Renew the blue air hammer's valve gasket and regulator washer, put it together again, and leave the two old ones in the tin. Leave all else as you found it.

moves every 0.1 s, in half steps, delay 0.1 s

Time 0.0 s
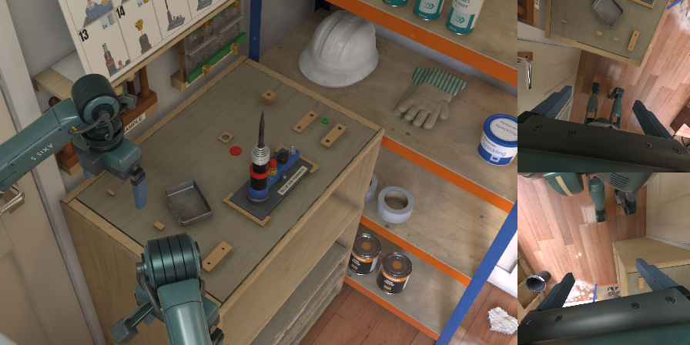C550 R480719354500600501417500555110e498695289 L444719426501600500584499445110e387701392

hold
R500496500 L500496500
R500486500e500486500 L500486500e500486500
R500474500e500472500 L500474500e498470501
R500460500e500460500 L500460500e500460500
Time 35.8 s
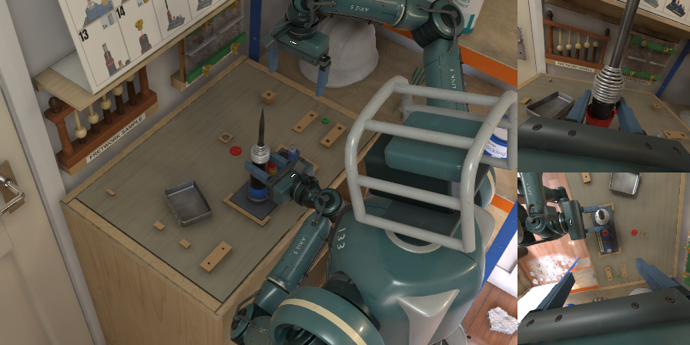C550 R528720504500600500420500560110e597690515 L507768491432509573573500568045e506789392

L518498506502604499500e350428407
L517498504500596500500e365400432
L516500500500590500500e382378460
L512500497500586500500
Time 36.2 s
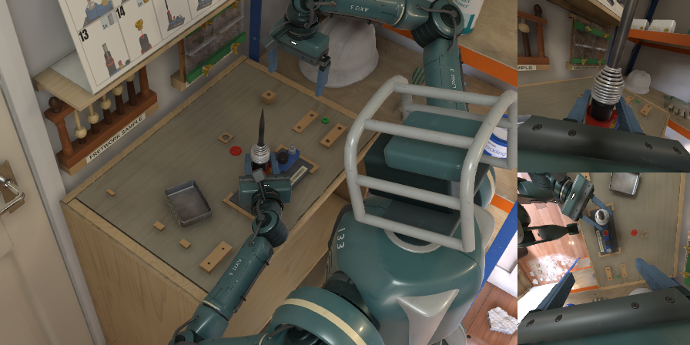C550 R528720504500600500420500560110e597690515 L510768492498509600600500502045e476776373

L509498496500584500500
L505498495500582500500
L505500495500580500500
L504500493498576501500
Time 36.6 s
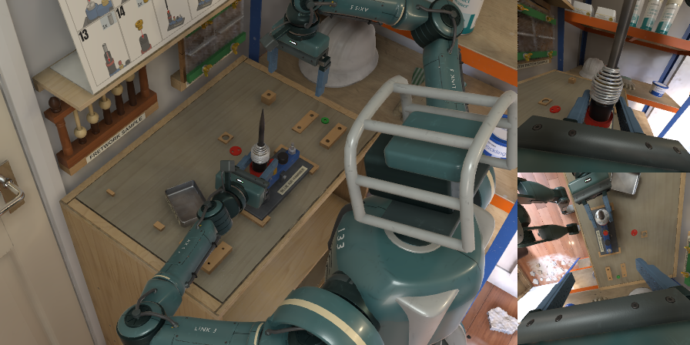C550 R528720504500600500420500560110e597690515 L512767491554508584584500446045e460749375

L506500490498574501500
L505500488498572501500
L505500488500566500500
L504500491500552500480
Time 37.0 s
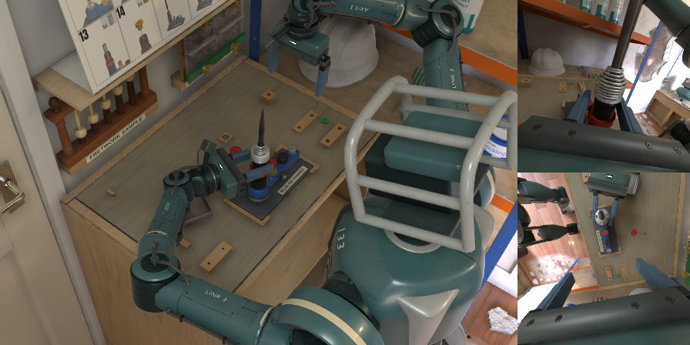C550 R528720504500600500420500560110e597690515 L513767489589508545545500411045e466739394

L501500496500516500500
L501500502500478500500
L494498510502448499500
L494498510500434500500
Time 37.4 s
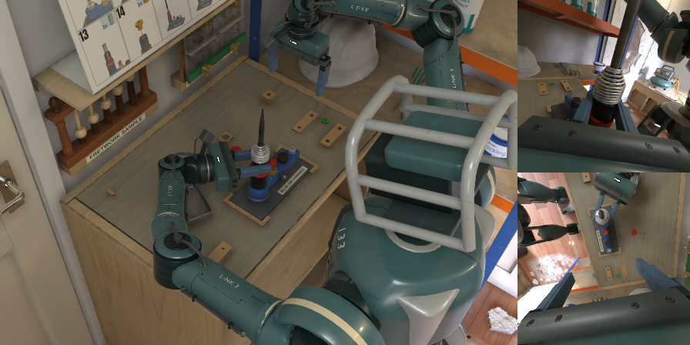C550 R528720504500600500420500560110e597690515 L514767488596509528528500404034e471740401

L492498510500428500500
L492498510500424500500
L490498509500422500500
L492498508499422498500
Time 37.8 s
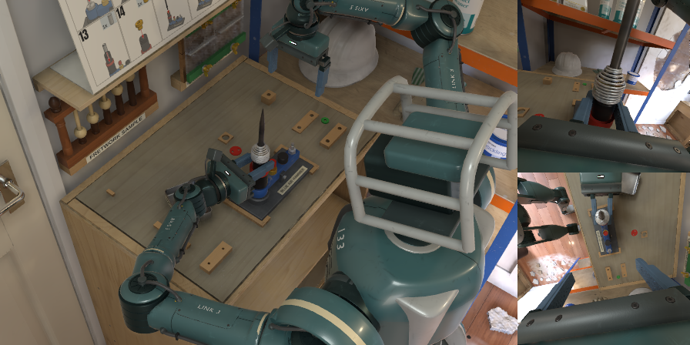C550 R528720504500600500420500560110e597690515 L513767491568508573573500432034e461743380

L491498506499422498500
L491498504500420500500e582652481
L488498503499416498500e613648512
L486498502499410498500e635630541
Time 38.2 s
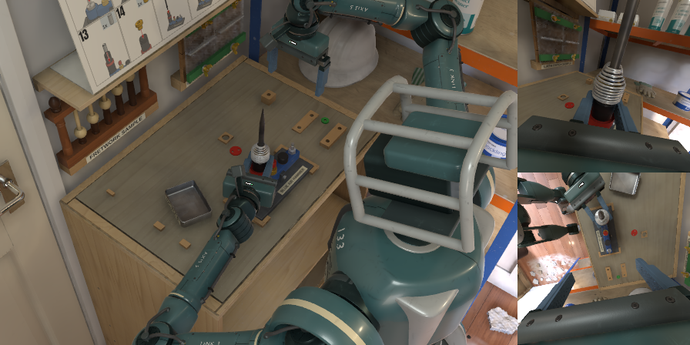C550 R528720504500600500420500560110e597690515 L510768492518509598598501482034e469769371

L485498498501406498500e650602567
L486500495501404498500e656566583
L486500493501404498500e651532595
L491500490501410498500e617494600
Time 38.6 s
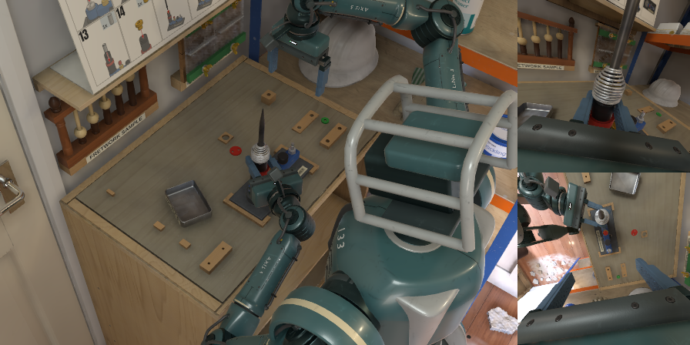C550 R528720504500600500420500560110e597690515 L507768492453509588588501547034e498790383

L496500491501426498500e575472590
L500500494501456498511e532470560
L504500499501502498500
L505500505501544498500
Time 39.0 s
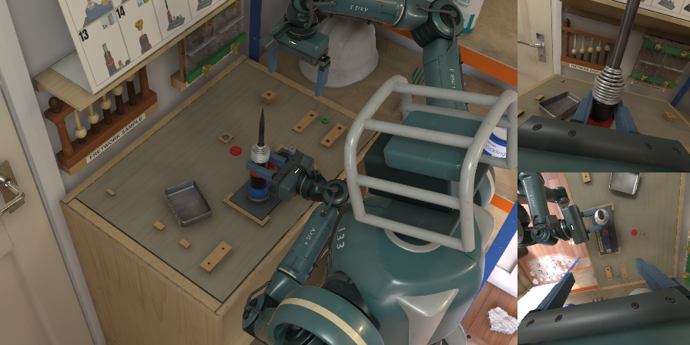C550 R528720504500600500420500560110e597690515 L505768490417508555555501584034e515787400

L504500509500582500500e386510412
L509498512501602502500e350484392
L515498509501606502500e342452394
L517498504500602500500e355422410
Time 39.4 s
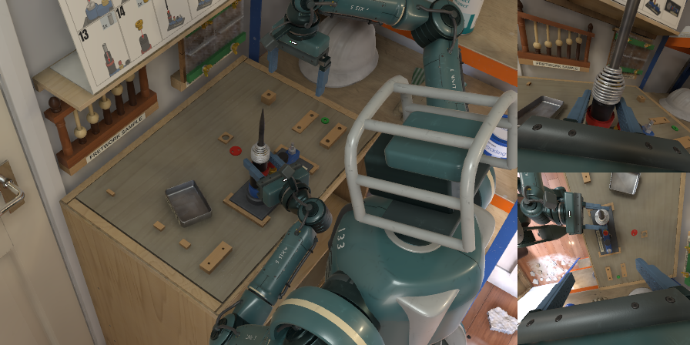C550 R528720504500600500420500560110e597690515 L507768492451509586587501550045e495787385

L517498502500596500500e371396434
L516500498500590500500e389376463
L512500497500584500500e410360495
L509500496499582498500e434354525
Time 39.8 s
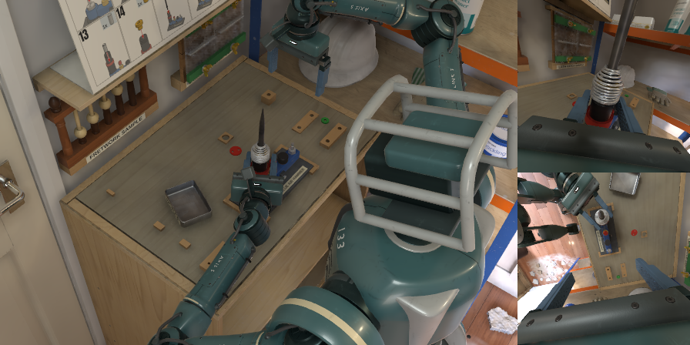C550 R528720504500600500420500560110e597690515 L510767492509509599600501491045e469768371

L505498495499582498500e466374550
L504500493500580500500
L506502492499576502500
L506500490501574502500
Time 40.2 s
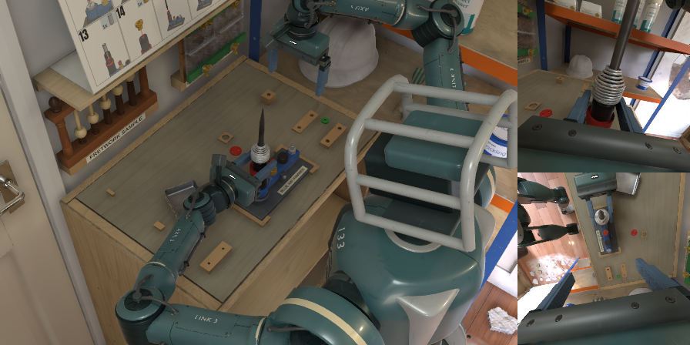C550 R528720504500600500420500560110e597690515 L512767491567508574574500433045e461744379

L505500488500572500500
L505500488500564500500
L504500491500546500480
L501498498500508500500
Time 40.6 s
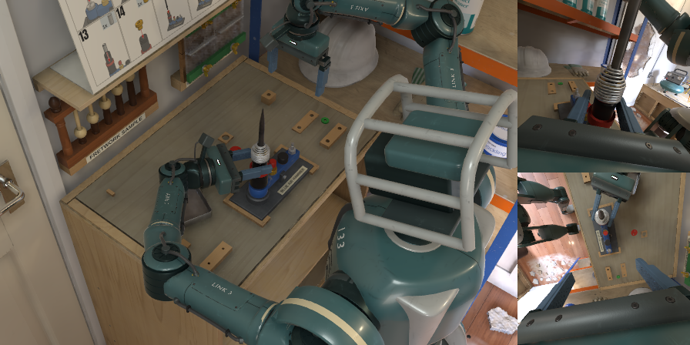C550 R528720504500600500420500560110e597690515 L513767489592509537537500407045e470741400

L499500504500470500500e457490447
L494500510500444500500
L492498510499434498500
L492498510500428500500
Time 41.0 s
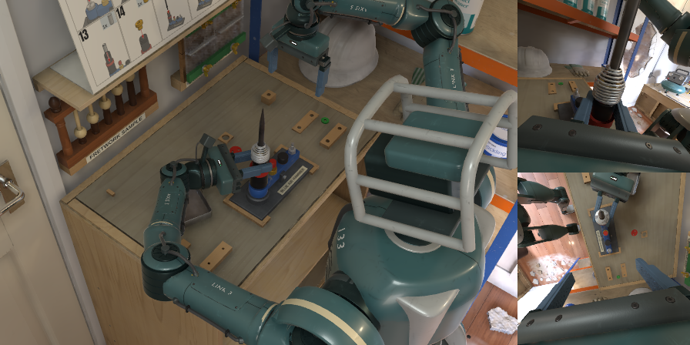C550 R528720504500600500420500560110e597690515 L514767489590509543543500410033e467740394

L492498510500424500500
L490498509500422500500
L491498506500420500500
L491498506498420501500
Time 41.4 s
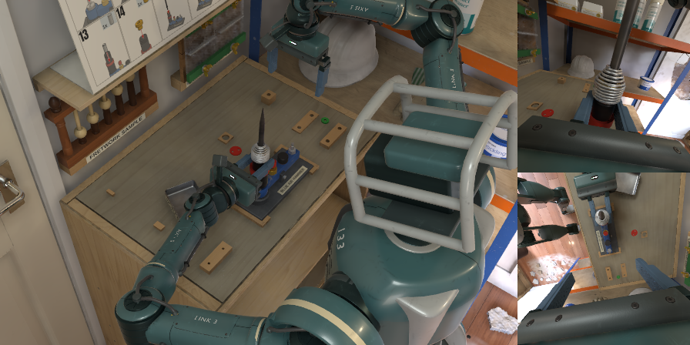C550 R528720504500600500420500560110e597690515 L512767491555508583583500445033e460748375

L491498504498420501500e584648490
L488498503500416500500e611640521
L486498502501410498500e632620548
L485498498501406498500e649592573
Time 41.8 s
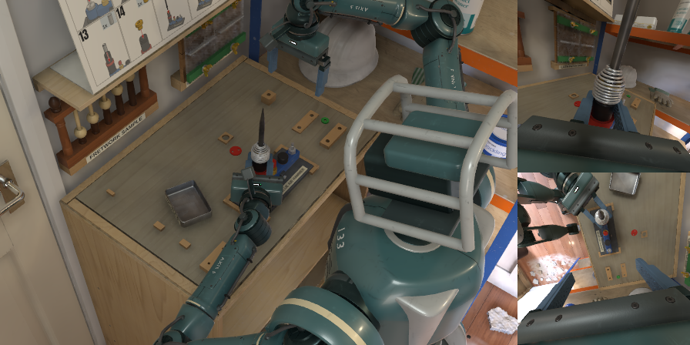C550 R528720504500600500420500561110e597690515 L509767492499509600600501501033e476777372

L486500495501404498500e653560588
L488500493499404498500e647526598
L491500490499412498500e626498593
L496500491499430498500e581476580
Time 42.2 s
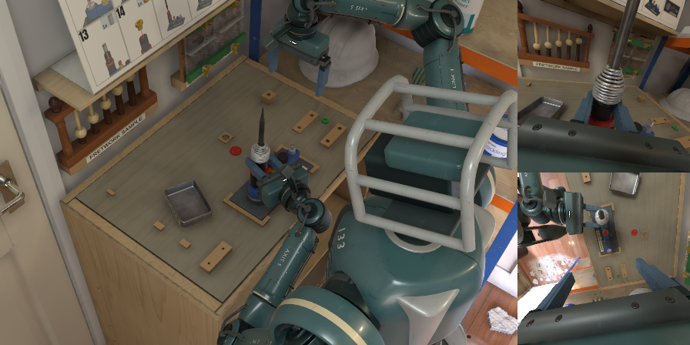C550 R528720504500600500420500560110e597690515 L507767491443508582582501557033e506791389

L500500494501454498500e538470558
hold
L504500499
L504500499501500498500
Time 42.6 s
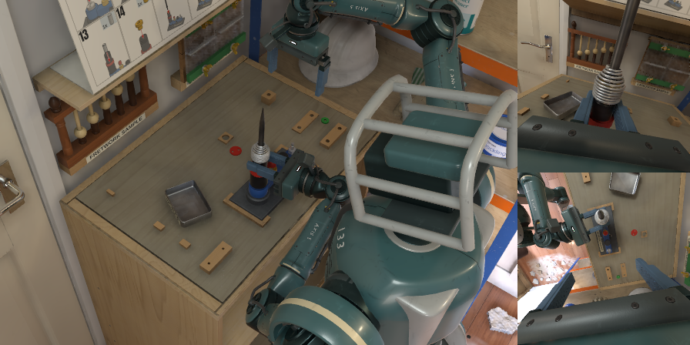C550 R528720504500600500420500560110e597690515 L505767490413508549549501587033e517786401

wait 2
L505500503501524498512
L506500507501550498500
L509500510502578499500e395514416
L511498512500598500500e358492398
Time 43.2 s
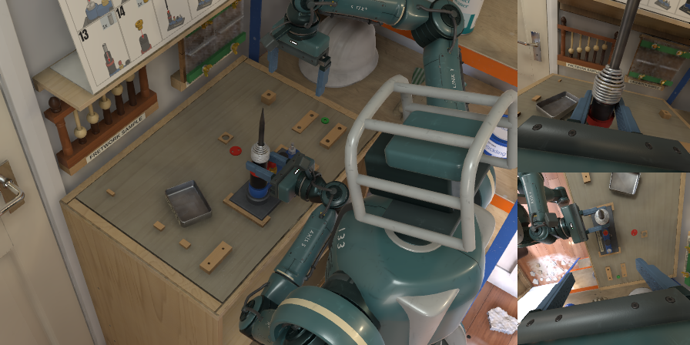C550 R528720504500600500420500560110e597690515 L506767490422509562563500578044e512788396

L515498511501606502500e344460394
L518498506501604502500e350428407
L517498502500596500500e364400430
L516500498499590498500e382378458
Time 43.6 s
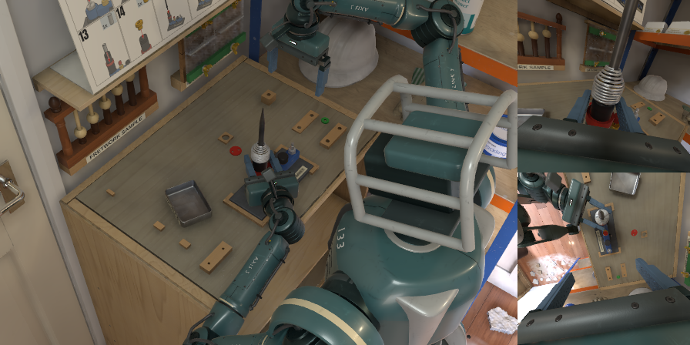C550 R528720504500600500420500560110e597690515 L509767492481509598598501519045e482782376

L512500497499586498500e402358488
L507500496500584500500e426348519
L505498495502582499500
L504500493500580500500
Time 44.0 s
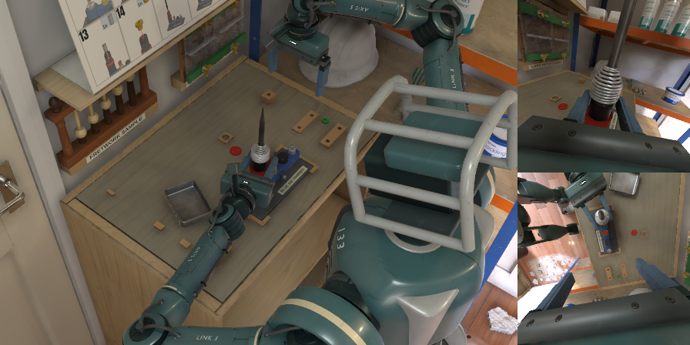C550 R528720504500600500420500560110e597690515 L512767491542508591591500458045e462755372

L504500493498576501500
L506500490499574502500
L507500488501572502500
L505500488500564500500
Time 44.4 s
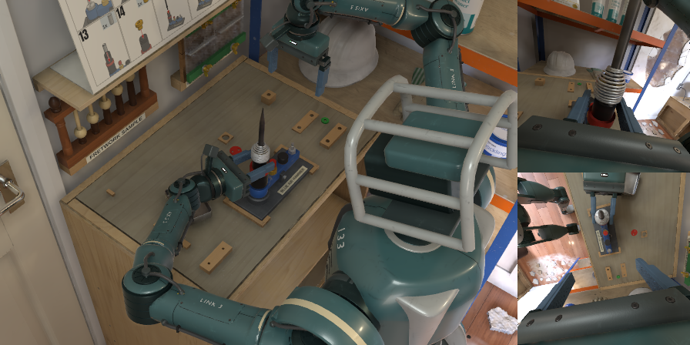C550 R528720504500600500420500560110e597690515 L513767490583509556556500417045e463739388

L502500491499552498480
L501500496500516500500
L501500502500478500500
L496498507500448500500
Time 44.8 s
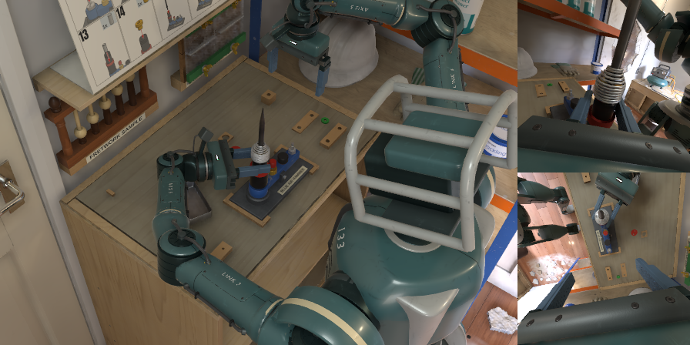C550 R528720505500600500420500560110e597690515 L514767488596509525525500403036e473740404

L494498510500436500500
L492498510500430500500
L492498510500426500500
L492498508500420500500
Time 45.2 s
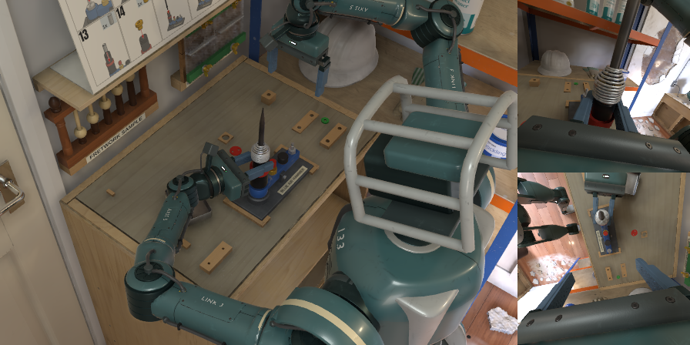C550 R528720504500600500420500560110e597690515 L513767490578509562562500422034e462741385

L492498508499420498500
L491498506499422498500
L491498504500422500500
L488498503500416500500
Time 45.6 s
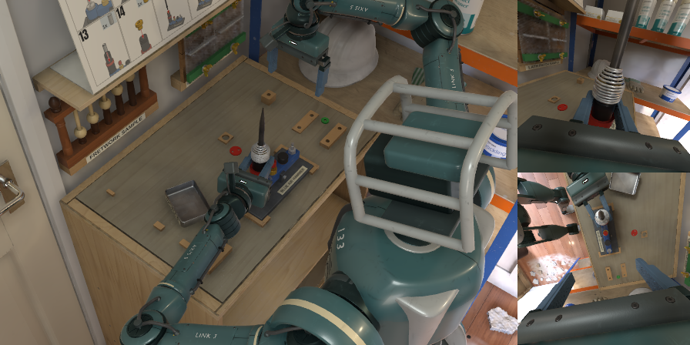C550 R528720504500600500420500560110e597690515 L511767492538508592592501462034e464760371

L488498501499410498500e637630543
L485498500501406498500e650598568
L484498496501404498500e652564584
L486500493501404498500e649532596
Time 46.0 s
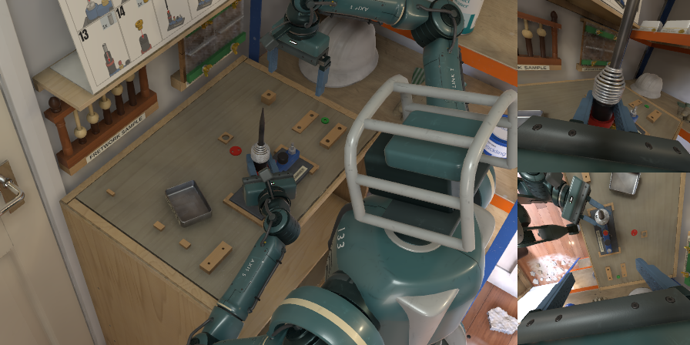C550 R528720504500600500420500560110e597690515 L508767492469509595595501531034e490787378

L489500490501410498500e627498597
L494500491501428498500e580474587
L498500494501456498511e537472556
L502500499501500498500
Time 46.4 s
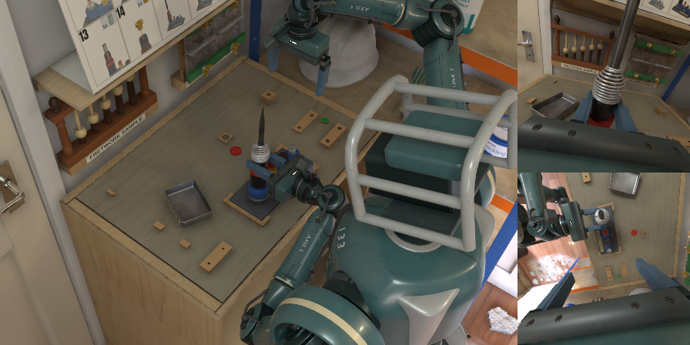C550 R528720504500600500420500560110e597690515 L506767490419508558559501581034e515789397

L506498507500544500500
L505500511500582500500e388514411
L509500512500602500500e352490392
L515498509502606499500e342456394
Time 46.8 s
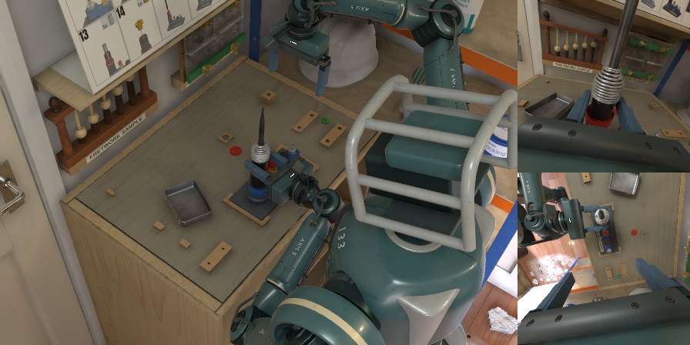C550 R528720504500600500420500560110e597690515 L507767491428509569569501572045e505789390

L520498505502602499500e349422411
L519498501500596500500e364396436
L516500498500590500500e381372463
L512500497500586500500
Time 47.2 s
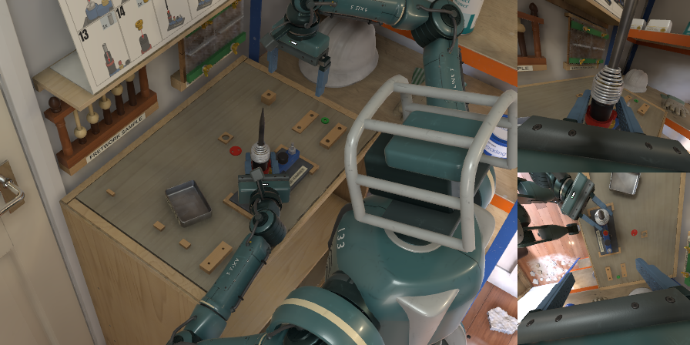C550 R528720504500600500420500560110e597690515 L510767492501509600600500499045e475776372

L509500496500582500500
L505498495500580500500
L504500493500580500500
L504500493498578501500
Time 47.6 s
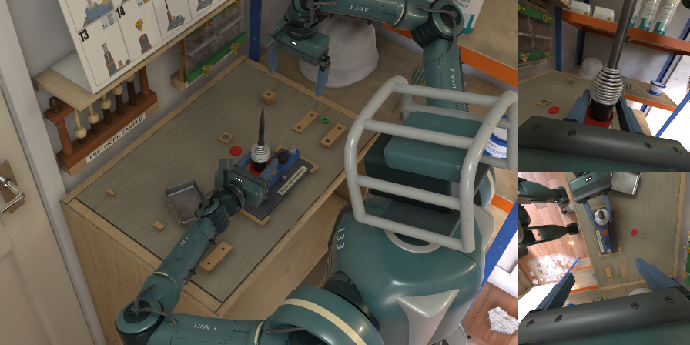C550 R528720504500600500420500560110e597690515 L512767491550508586587500450045e460747376

L506502490498576501500
L505500488500570500500
L505500488500562500500
L502498491500546500480
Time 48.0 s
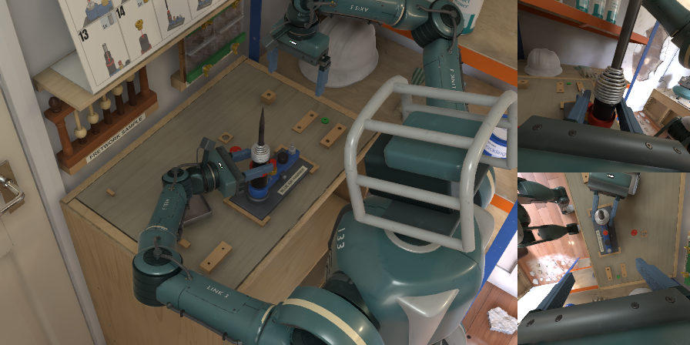C550 R528720504500600500420500560110e597690515 L513767489590508543543500410045e467737395

L501498498500508500500
L499500502500470500500
L494500508500444500500
L492500510500434500500
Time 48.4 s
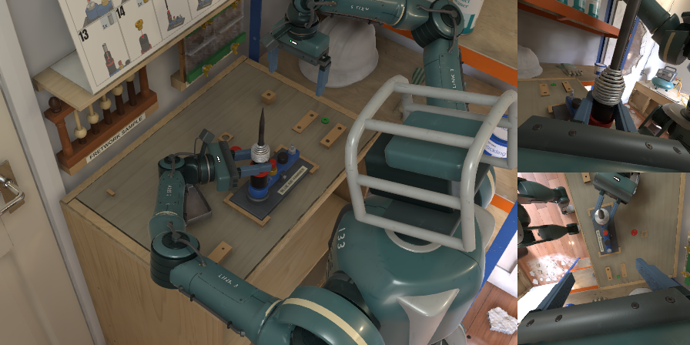C550 R528720504500600500420500560110e597690515 L514766489594509534534500406033e470738400

L492500510500428500500
L492500508500424500492
L492500508500422500500
L491500506498422501500
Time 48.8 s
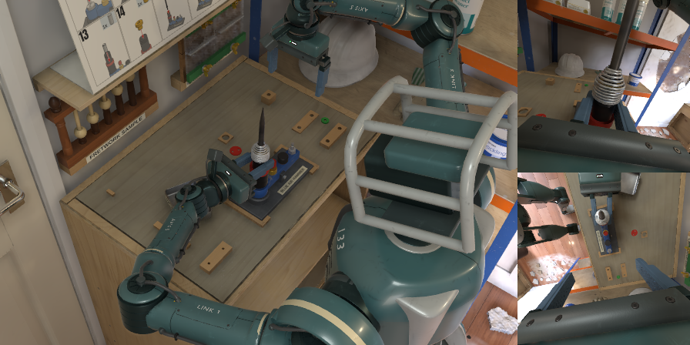C550 R528720504500600500420500560110e597690515 L513766491571508570570500429033e460742380

L491500504498422501500
L491500504498420501500e593662486
L488500503500414500500e623650520
L485500500499408498500e645624547
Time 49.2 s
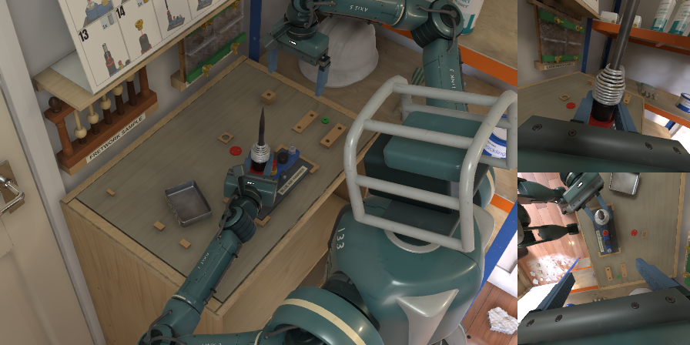C550 R528720504500600500420500560110e597690515 L510767492515509598599501485033e471771370

L485500498501404498500e656594569
L484500496501404498500e658558585
L485502491499404498500e647524596
L491502490499412498500e606488598
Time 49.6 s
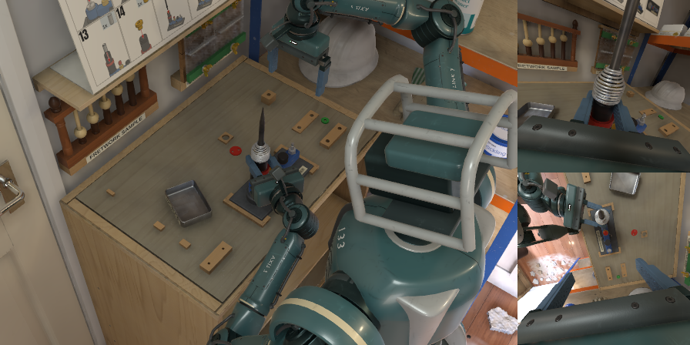C550 R528720504500600500420500560110e597690515 L507767491450508586587501550033e501791383

L496502491499430498500e566468586
L498500492501454498500e534468559
Le515482527
L503500497501494498500
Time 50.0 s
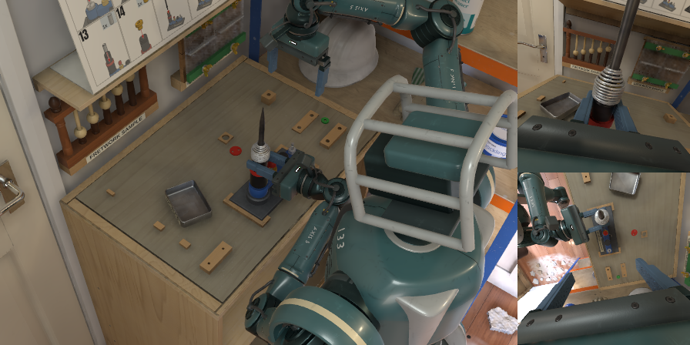C550 R528720504500600500420500560110e597690515 L506767490416508553553501584033e517787401

hold
hold
L505502503501522498512
L506502507501548498500
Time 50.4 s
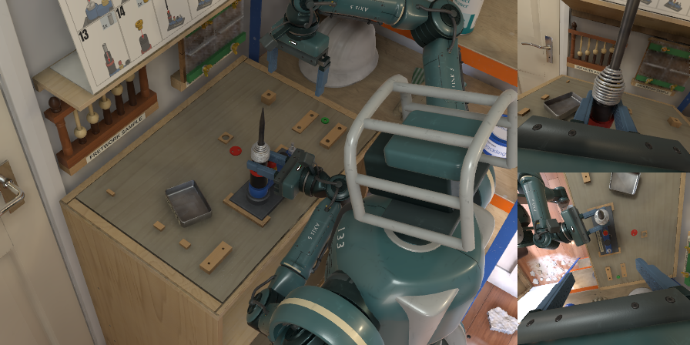C550 R528720504500600500420500560110e597690515 L505767490414508550550501587034e517786401

L506502509499578498500e393518414
L509500510500600500500e357494395
L513498509501606502500e342464392
L516498506502602501500e348428407
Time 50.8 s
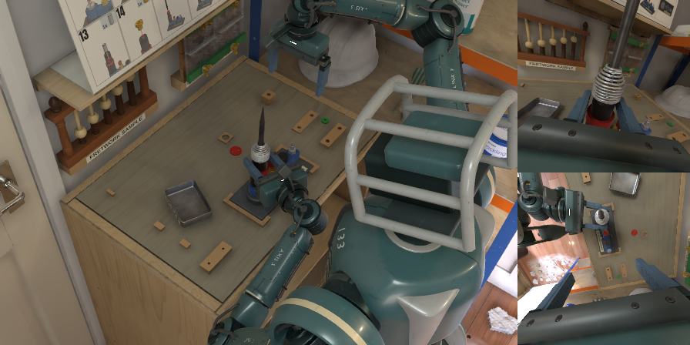C550 R528720504500600500420500560110e597690515 L507767492456509589590500544045e498788386

L517498502500596500500
L516498498499590498500
L514500496499586498500
L509500496500584500500
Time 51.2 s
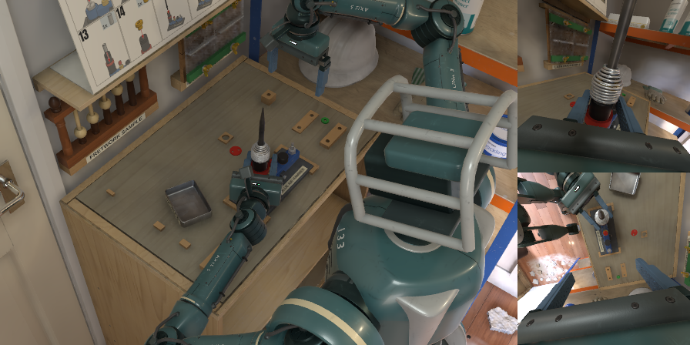C550 R528720504500600500420500560110e597690515 L511767492520509598598500480045e470770371

L503498495500582500500e454356547
L500498494500580500500
L506502490498578501500
L506500490500574500500
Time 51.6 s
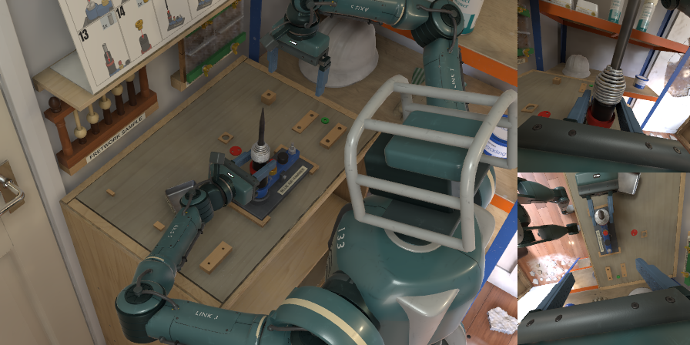C550 R528720504500600500420500560110e597690515 L512767491565508575576500434045e460744379

L507500488500572500500
L505500488501564502500
L502498491501552502480
L501498496500518500500
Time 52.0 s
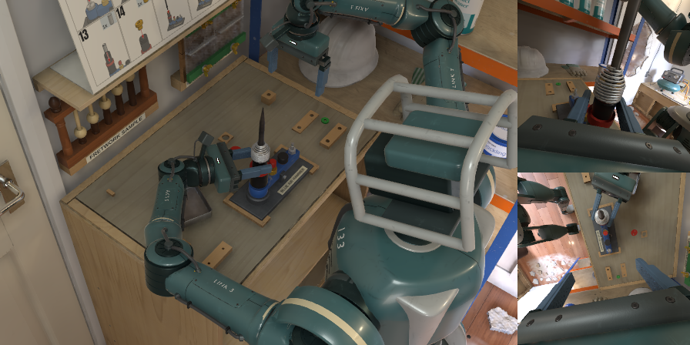C550 R528720504500600500420500560110e597690515 L513766489593509534535500406045e469739399

L501500502499482498500e473490468
L495500505500452500500
L494500510500438500500
L492500510500428500500
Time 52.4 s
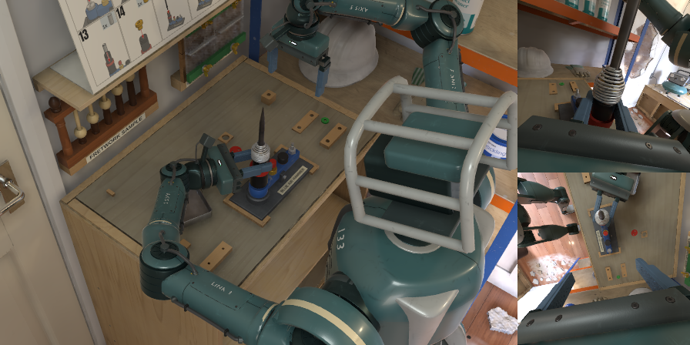C550 R528720504500600500420500560110e597690515 L513766489589509544545500410034e468738397

L492498510500422500500
L490498509500420500500
L492498508500422500500
L491500506499424498500
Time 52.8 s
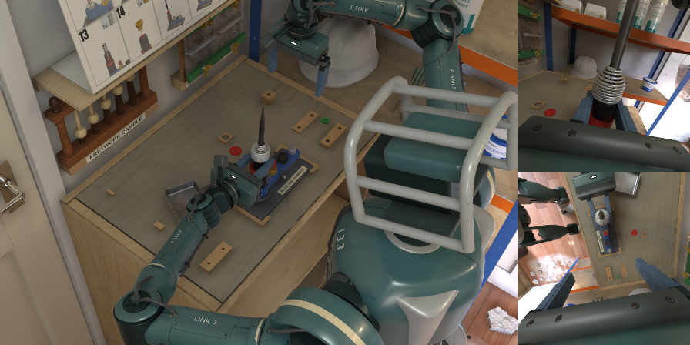C550 R528720504500600500420500560110e597690515 L512767491558508581581501442034e460745377

L491500504499422498500e579654479
L488500503499420498500e607648507
L488500501499416498500e627628535
L487500499499416498500e639602557
